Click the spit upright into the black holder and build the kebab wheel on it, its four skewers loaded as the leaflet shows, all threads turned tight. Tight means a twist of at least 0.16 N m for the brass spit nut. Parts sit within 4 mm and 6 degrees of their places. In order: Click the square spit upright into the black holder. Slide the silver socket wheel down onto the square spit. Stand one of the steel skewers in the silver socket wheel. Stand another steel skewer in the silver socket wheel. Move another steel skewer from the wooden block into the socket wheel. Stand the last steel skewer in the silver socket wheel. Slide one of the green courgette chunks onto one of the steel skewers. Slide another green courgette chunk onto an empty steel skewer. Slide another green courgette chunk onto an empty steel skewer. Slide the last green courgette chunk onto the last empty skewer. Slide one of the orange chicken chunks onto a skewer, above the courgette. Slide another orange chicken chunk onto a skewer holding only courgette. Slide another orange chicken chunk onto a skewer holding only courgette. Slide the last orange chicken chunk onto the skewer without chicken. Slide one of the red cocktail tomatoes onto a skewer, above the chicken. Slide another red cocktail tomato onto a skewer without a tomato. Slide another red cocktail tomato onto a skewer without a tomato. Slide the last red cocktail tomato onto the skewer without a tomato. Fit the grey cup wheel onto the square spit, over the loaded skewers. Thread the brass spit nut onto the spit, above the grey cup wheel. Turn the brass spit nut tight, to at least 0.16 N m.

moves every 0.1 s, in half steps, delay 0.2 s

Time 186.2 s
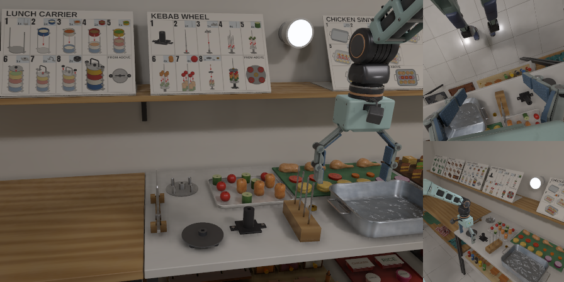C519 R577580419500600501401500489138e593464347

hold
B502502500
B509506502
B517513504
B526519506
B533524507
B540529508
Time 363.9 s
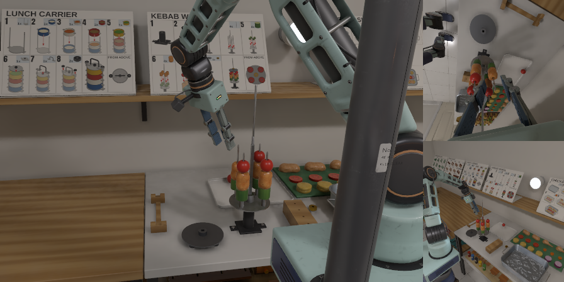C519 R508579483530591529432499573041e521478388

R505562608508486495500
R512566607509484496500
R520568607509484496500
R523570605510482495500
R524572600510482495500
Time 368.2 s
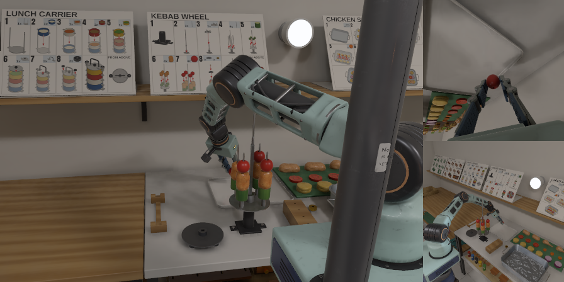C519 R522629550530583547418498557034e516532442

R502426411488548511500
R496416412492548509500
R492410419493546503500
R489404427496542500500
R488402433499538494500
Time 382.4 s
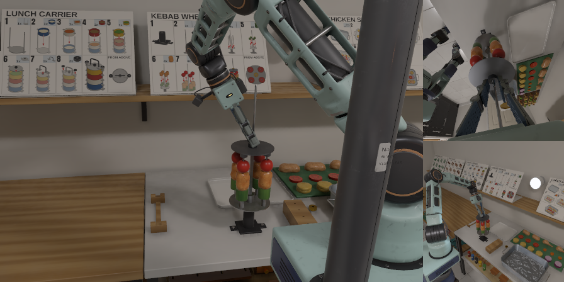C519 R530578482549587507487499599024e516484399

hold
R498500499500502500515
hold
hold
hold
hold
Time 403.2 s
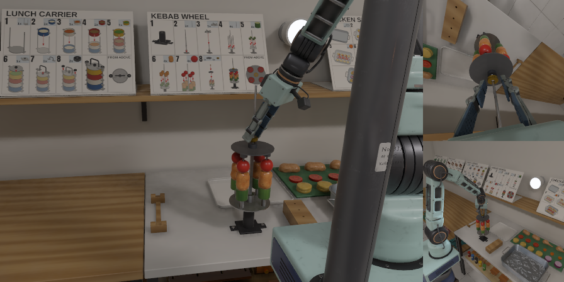C519 R531573482460588527445500416039e570462391

R501502503499398502500
R499502502500398500500
R499502502500400500500
R500500500500398500500
R499502502500400500500
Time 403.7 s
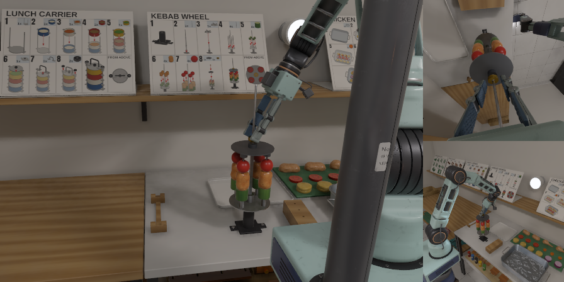C519 R531573483456588482537500407039e571471416

R497502501499404502500
R496502500499412502500
R498500499500434500500
R498500499500458500500
R500500500500478500500
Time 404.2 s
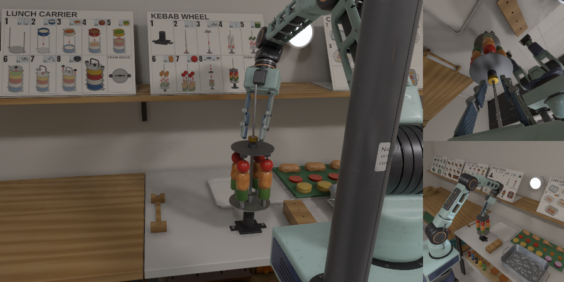C519 R531573483485588454595500469039e567485435

R500500500500494500461
hold
hold
hold
hold
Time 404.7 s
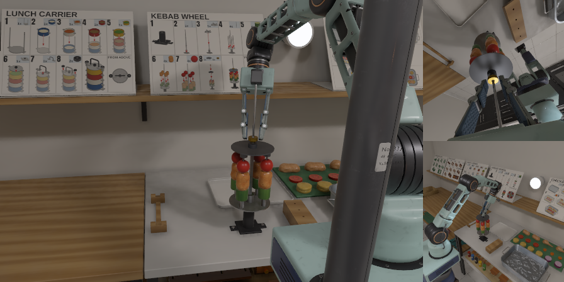C519 R531573483492588452599499483027e564487438

hold
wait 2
R500502500500520500500
R500502500500544500500
R500502500500570500500
R500502500501590498500e524452444
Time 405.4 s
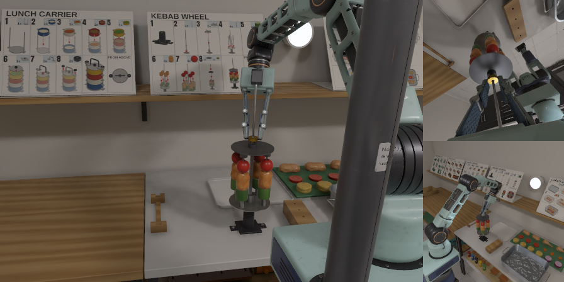C519 R531573483490588453597499478026e565487437

R501502498501602498500
R501502498501604498500
R500502500498600499500
R498502499498598499500
R498502499498600499500
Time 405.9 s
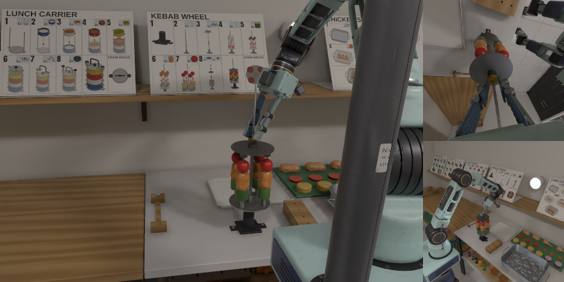C519 R532573483458588477549501413026e571474421

R498502499498600499500
R498502499498600499500
R498502499497596501500
R498502499497582501500
R498502499497568501500
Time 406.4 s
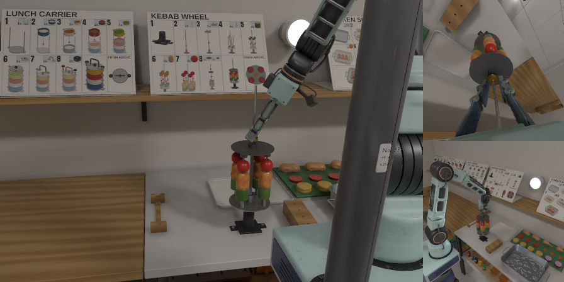C519 R531573482455587517466501406026e570463396

R500502500497556501500
R500502500497546501500
R500502500499542502500
R498502499499538502500
R498502499499538502500
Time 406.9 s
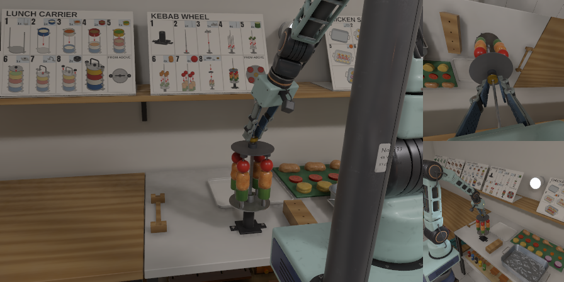C519 R531573482477587543413501451026e569461385

R498502499497538501500
R498502499497542501500
R498502499499550502500
R498502499499558502500
R497502501499570502500
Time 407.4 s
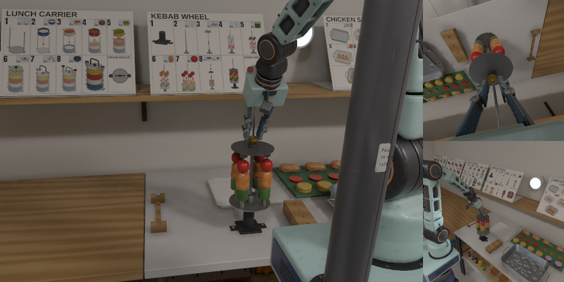C519 R531573482491587548402500482026e567461385

R497502501499584502500
R497502501499596502500
R499502502500602500500
R499502502500604500500
R499502502500604500500e439544577
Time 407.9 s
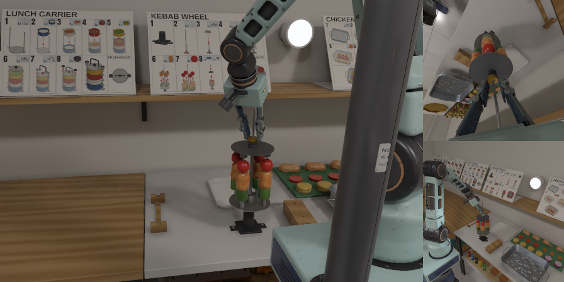C519 R531573482525587542415500552026e556464395

R499502502502604501500
R499502502502602501500
R499502502502602501500
R499502502502598501500
R499502502502590501500
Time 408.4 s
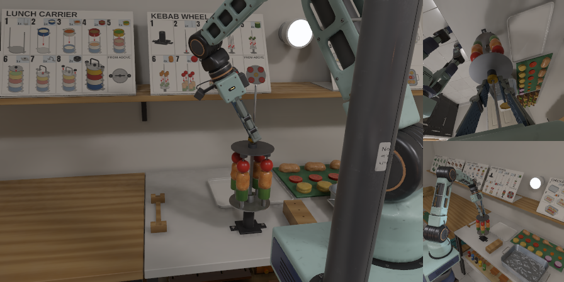C519 R531573483549587502495500600026e540477415

R499502502500568500500
R499502502500546500500
R499502502502524501500
hold
hold
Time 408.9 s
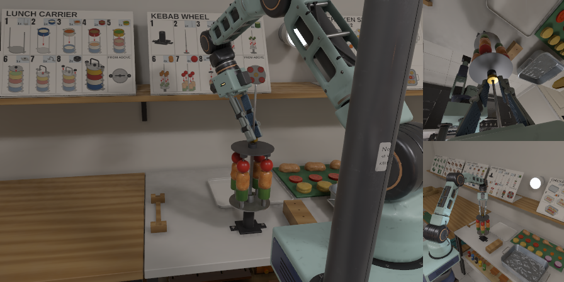C519 R531573483538587470561500579026e537487428

R499502502500500500513
hold
hold
R498500499
R498500499500498500500
